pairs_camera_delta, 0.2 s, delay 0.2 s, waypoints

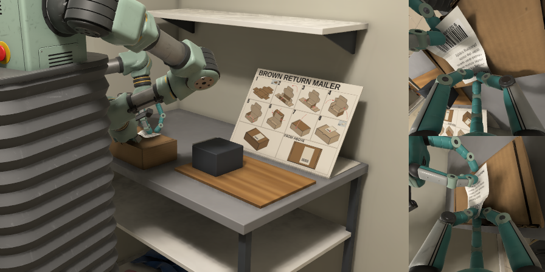R -237 1 1599, 9 28 96, -6 96 -27, 0, tips 0 -8 146, 4 4 145, -7 4 144. L -180 -21 1674, 18 98 2, -66 11 74, 11, tips 0 8 144, 13 -8 147, -15 -9 146. Base. Camera 592, 1 -95 -31

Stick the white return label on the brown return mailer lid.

R: position x=+1 y=+0 z=+0 rotation rx=-0.1 ry=+0.0 rz=+0.0 thumb thumb_x=+0 thumb_y=+9 thumb_z=-5 index index_x=-11 index_y=-8 index_z=-8 middle middle_x=+9 middle_y=-5 middle_z=-6 | L: position x=+1 y=+5 z=+0 rotation rx=-0.1 ry=+0.0 rz=+0.0 grip=-11 thumb thumb_x=+0 thumb_y=-3 thumb_z=+3 index index_x=-7 index_y=+4 index_z=+0 middle middle_x=+6 middle_y=+4 middle_z=+0 | base forward=-1 left=+0 turn_left=+0.0
